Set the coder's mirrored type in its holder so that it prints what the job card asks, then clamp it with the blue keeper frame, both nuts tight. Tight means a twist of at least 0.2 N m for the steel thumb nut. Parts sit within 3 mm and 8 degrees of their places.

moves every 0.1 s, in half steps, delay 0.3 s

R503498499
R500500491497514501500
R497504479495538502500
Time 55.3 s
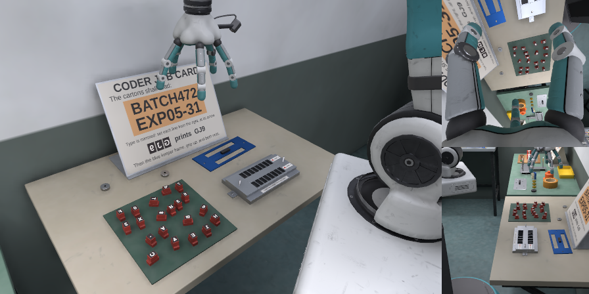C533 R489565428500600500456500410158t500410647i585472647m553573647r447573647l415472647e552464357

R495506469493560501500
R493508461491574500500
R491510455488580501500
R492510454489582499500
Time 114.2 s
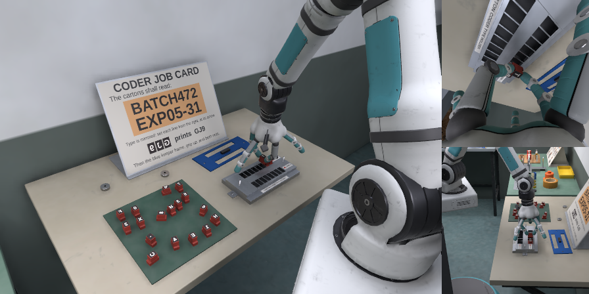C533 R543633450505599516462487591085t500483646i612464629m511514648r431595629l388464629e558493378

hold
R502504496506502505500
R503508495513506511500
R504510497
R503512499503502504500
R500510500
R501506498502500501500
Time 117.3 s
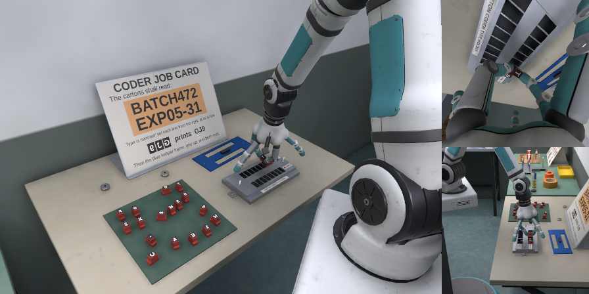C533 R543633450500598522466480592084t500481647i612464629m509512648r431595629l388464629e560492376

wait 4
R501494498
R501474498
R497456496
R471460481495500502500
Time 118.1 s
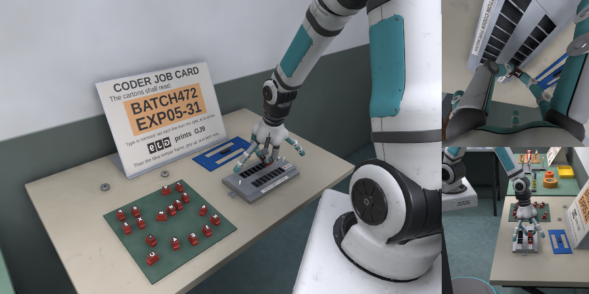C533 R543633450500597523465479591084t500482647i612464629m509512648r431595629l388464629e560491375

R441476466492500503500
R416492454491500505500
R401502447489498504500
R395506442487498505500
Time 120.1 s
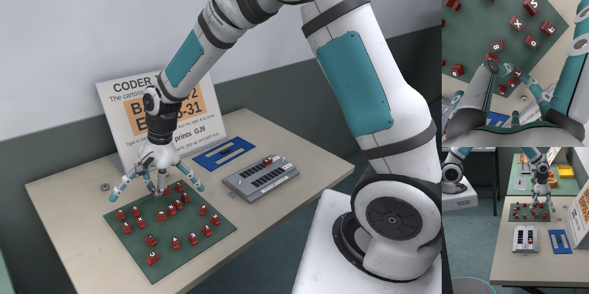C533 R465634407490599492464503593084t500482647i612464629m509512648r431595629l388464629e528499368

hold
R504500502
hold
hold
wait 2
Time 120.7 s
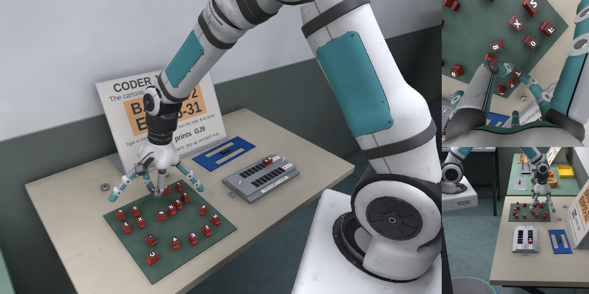C533 R465634407489599492464503593084t500482647i612464629m509512648r431595629l388464629e528499368

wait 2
R502512501
R502528501500502500500
R502534501
R501530498
R503518499
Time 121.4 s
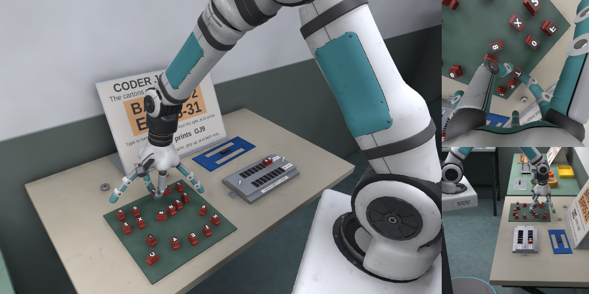C533 R465637407490599492465503594084t500482647i612464629m509512648r431595629l388464629e527501369

hold
hold
hold
Rt500498500m501501500
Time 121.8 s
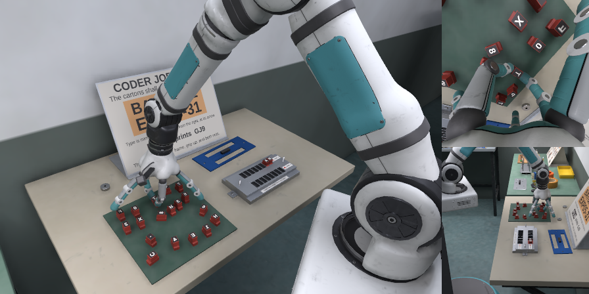C533 R465642407489599493465503594084t500482647i612464629m509512648r431595629l388464629e525503371

hold
Rt500498500m501501500
Rt500498500m501501500
Rt500498500m501502500
hold
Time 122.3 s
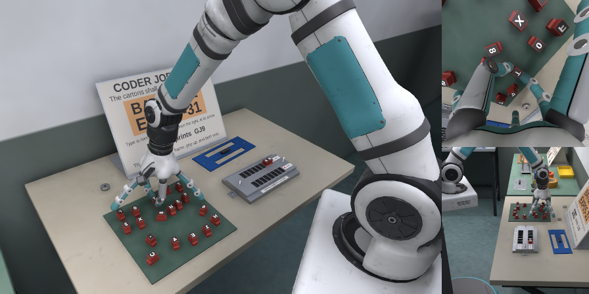C533 R465642407489599493465503594086t500480647i612464629m510513648r431595629l388464629e525503371

Rt500498500
Rm501502500
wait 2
R500474500504500497500t500501500m501501500
R501454498506502492500m501501500
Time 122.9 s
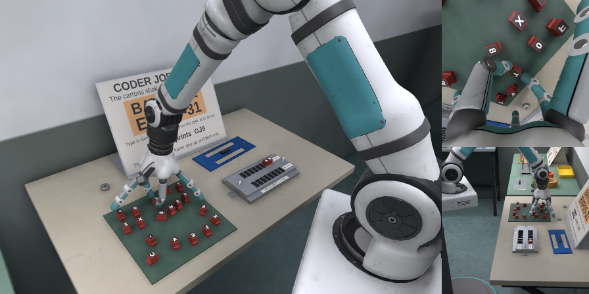C533 R465642407489599493465503594090t500477647i612464629m511515647r431595629l388464629e525503371

R501468498509502487500m501501500
R501496498511502483500
R500506500508502488500
R500502500m500500499
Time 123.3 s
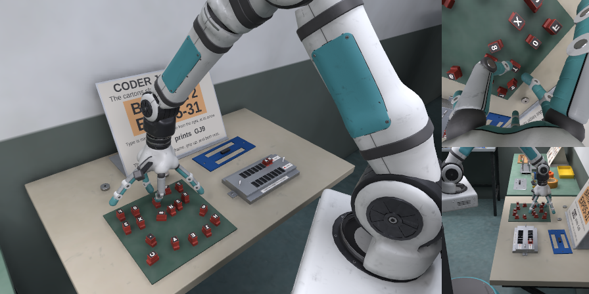C533 R465636407495600497466501594090t500478647i612464629m512516647r431595629l388464629e526500368

hold
hold
hold
hold
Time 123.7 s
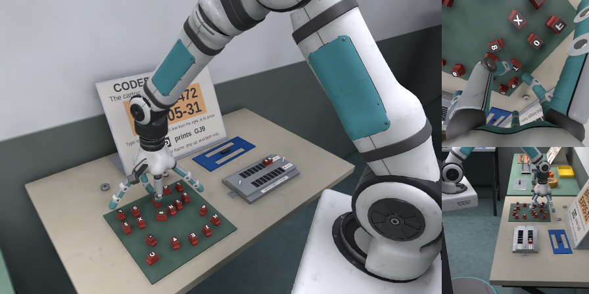C533 R465637407500600500467500594090t500478647i612464629m512516647r431595629l388464629e524501367

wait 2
R504502500
R505506498500502500500
R504512500
R503516499
R503516499
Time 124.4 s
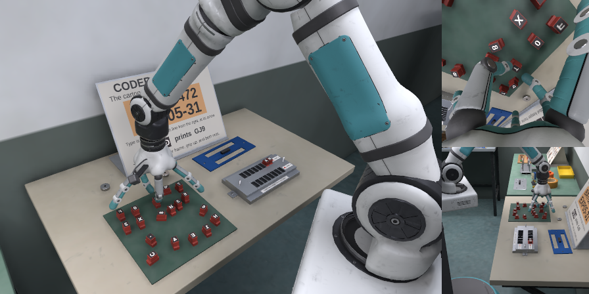C533 R466638407500600500467500595091t500478647i612464629m512517646r431595629l388464629e524501367

R503512499
R502508501
R502504501
R502502501
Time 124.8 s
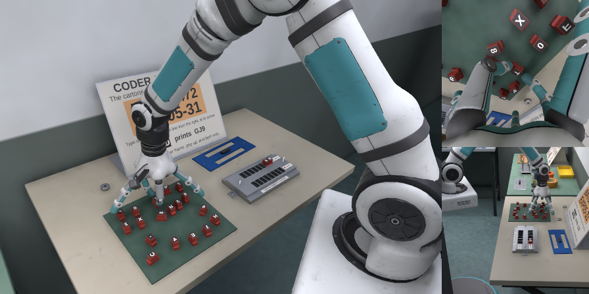C533 R466641407500600500468500595091t500478647i612464629m512517646r431595629l388464629e522503368

hold
hold
hold
Rt500503500m499499500
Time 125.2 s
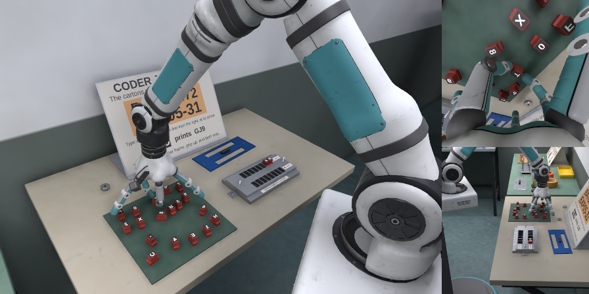C533 R466642407500600500468500595091t500478647i612464629m512517646r431595629l388464629e522503369

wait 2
Rt500503500m499499500
Rm499499500
Rt500502499m499499500
Rm499499500
Rt500501500m499499500
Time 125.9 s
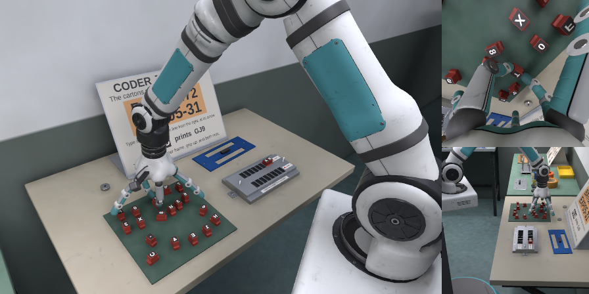C533 R466642407500600500468500595086t500482647i612464629m511515647r431595629l388464629e522503369

hold
Rm499499500
hold
Rt500501499m499498500
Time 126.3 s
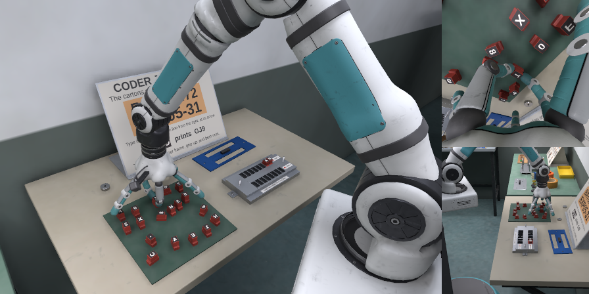C533 R466642407500600500468500595085t500483647i612464629m510514647r431595629l388464629e522503369

hold
hold
R503494499
R503474499
R505452503t500501500m500498500
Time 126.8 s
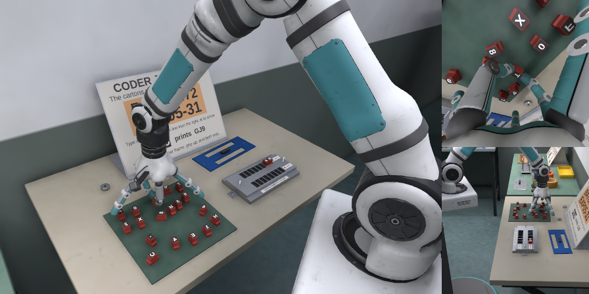C533 R466642407500600500468500595085t500483647i612464629m510514647r431595629l388464629e522503369

R523444512
R544450524503498499500t500502500
R572466540507498499500
R592484552510498498500
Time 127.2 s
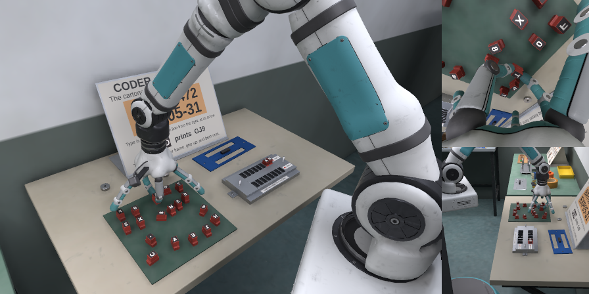C533 R466636407500600500468500595085t500483647i612464629m510514648r431595629l388464629e527499366

R606494557510496498500
R609498560510496498500
R609500560510498498500
R609500560510498498500
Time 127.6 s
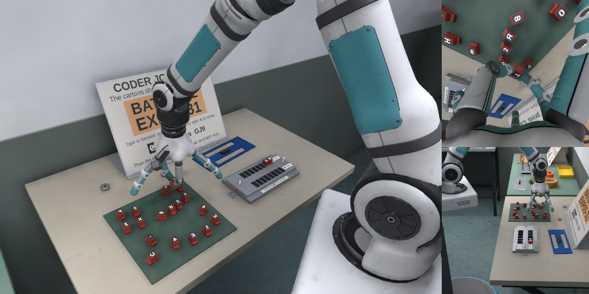C533 R483630416500600505466495594084t500484647i612464629m511514648r431595629l388464629e537494366

R609500560511496496500
R610500561511496496500
R611500559511498496500
R609500558513498497500
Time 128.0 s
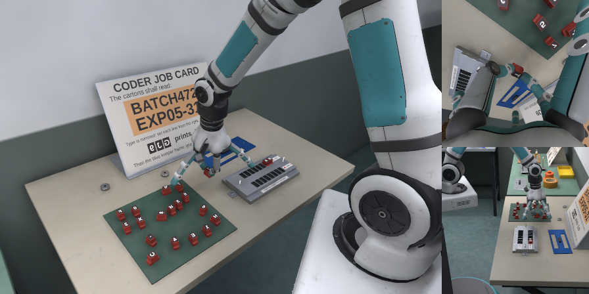C533 R509630431501599513463488592084t500484647i612464629m511514648r431595629l388464629e547491369

R603502558513498497500
R592504552510498498500
R570510539508498497500
R544516524
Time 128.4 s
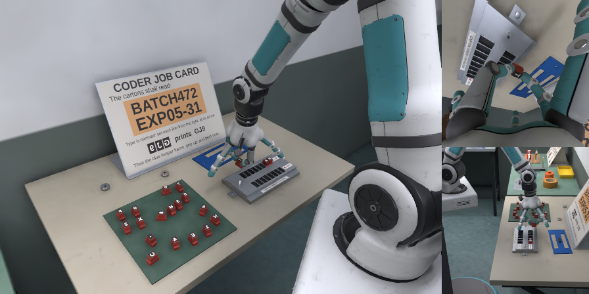C533 R529630443502598520462482591084t500484647i612464629m511514648r431595629l388464629e556490372

R522512511
hold
hold
hold
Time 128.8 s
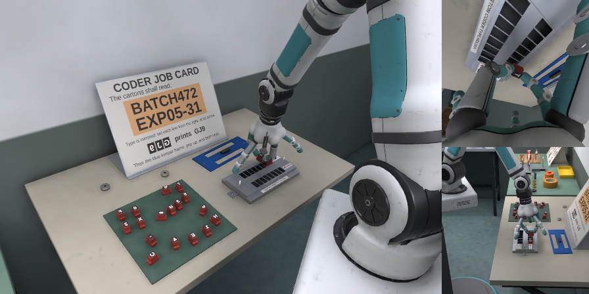C533 R542633450503597524461479590084t500484647i612464629m511514648r431595629l388464629e559492376

hold
hold
R499500497
hold
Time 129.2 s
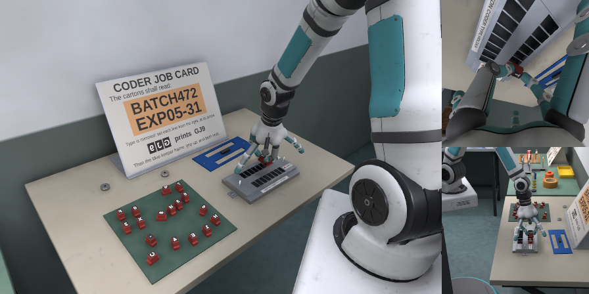C533 R543633450503597524460479589084t500484647i612464629m511514648r431595629l388464629e559492376

hold
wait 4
R501502498499506497500
R504508497499512497500
R501512498499510497500
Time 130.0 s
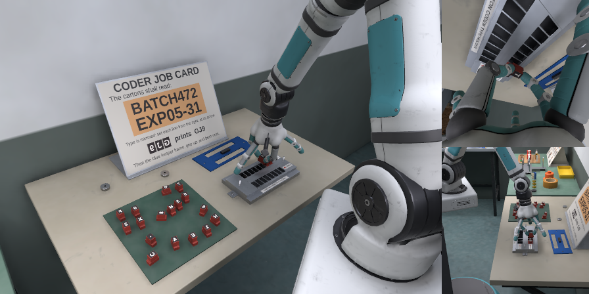C533 R542633450503597524461479589084t500484647i612464629m511514648r431595629l388464629e559492376

R501512498
R501508498500500500500
R503504499
R501502498
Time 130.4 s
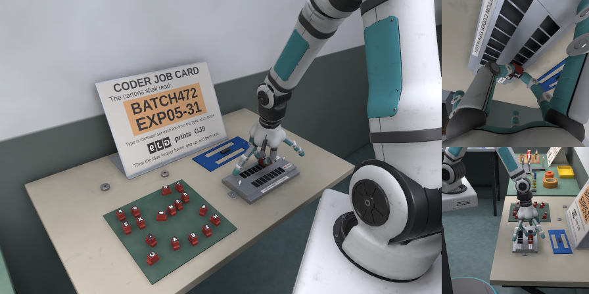C533 R543636450506597523466481592084t500484647i612464629m511514648r431595629l388464629e557493378

R500502496
R501500494
R501500494
R501500498
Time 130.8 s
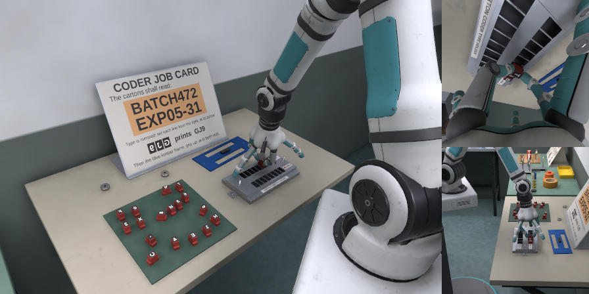C533 R543637449506597523466480592084t500484647i612464629m511514648r431595629l388464629e557493378

R501502498
R503502499
R502502501497500501500
hold
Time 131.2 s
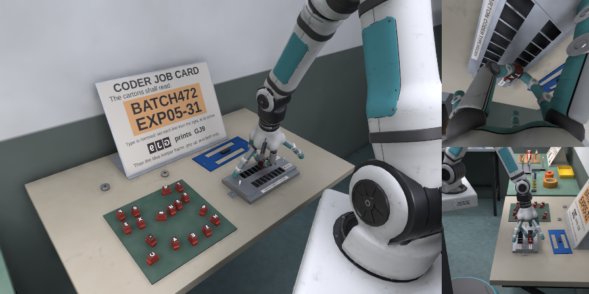C533 R543637449506597523466480592084t500484647i612464629m511514648r431595629l388464629e557493378

hold
hold
R504502502491500505500
R504504504482500509500
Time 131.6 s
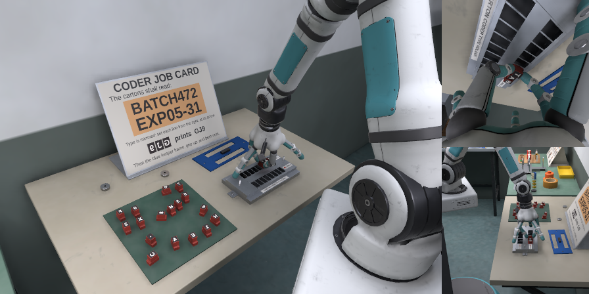C533 R543638449506597522466481592084t500484647i612464629m511514648r431595629l388464629e557494379

R504506506479500510500
R504506506480500508500
R503504504486500506500
R502500501491500505500
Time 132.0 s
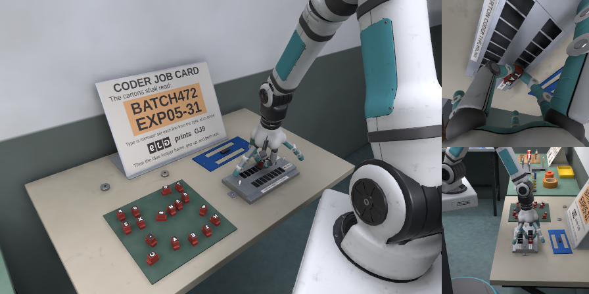C533 R543639450501599512466489594084t500484647i612464629m511514648r431595629l388464629e558496382

R500498500
Rt500499499m498499500
hold
hold
